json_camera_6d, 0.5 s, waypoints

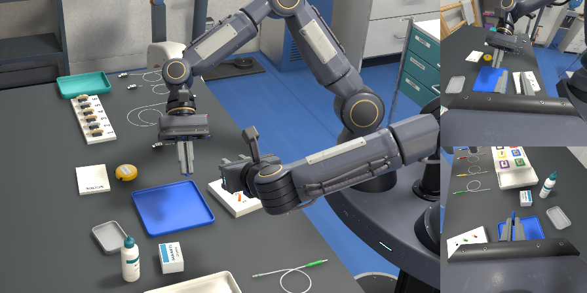R -75 51 1419, 10 96 -25, -97 4 -23, 5. L 29 33 1297, -31 -19 93, 94 -21 27, 26. Camera 972, 3 -83 -56
{"right": {"position": [-0.075, 0.051, 1.419], "rotation": [0.215, -0.264, -0.940, -0.971, 0.043, -0.234], "gripper": 0.005}, "left": {"position": [0.029, 0.033, 1.297], "rotation": [-0.142, -0.960, -0.241, 0.939, -0.207, 0.274], "gripper": 0.026}}

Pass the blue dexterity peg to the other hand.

{"right": {"position": [-0.036, 0.025, 1.428], "rotation": [0.111, -0.404, -0.908, -0.987, 0.063, -0.149], "gripper": 0.000}, "left": {"position": [-0.026, 0.033, 1.363], "rotation": [-0.035, -0.983, -0.181, 0.986, -0.063, 0.153], "gripper": 0.023}}
